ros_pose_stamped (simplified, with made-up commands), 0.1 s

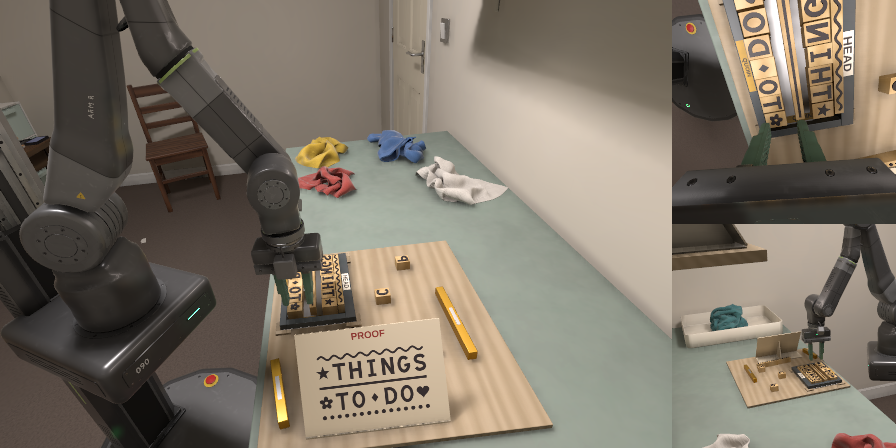R 387 115 64, 3 -1 -100, 93 38 2, 33. Base. Camera 681 -294 519, -38 76 -53, 92 39 -9
pose: {position: {x: 0.3866, y: 0.1149, z: 0.0641}, orientation: {x: 0.559, y: 0.829, z: 0.005, w: 0.013}}
gripper: {position: 0.0326}
base: {forward: 0.0000, left: 0.0000, turn_left: 0.000}

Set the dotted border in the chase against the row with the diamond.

pose: {position: {x: 0.4260, y: 0.1113, z: 0.0727}, orientation: {x: 0.675, y: 0.737, z: 0.030, w: 0.035}}
gripper: {position: 0.0215}
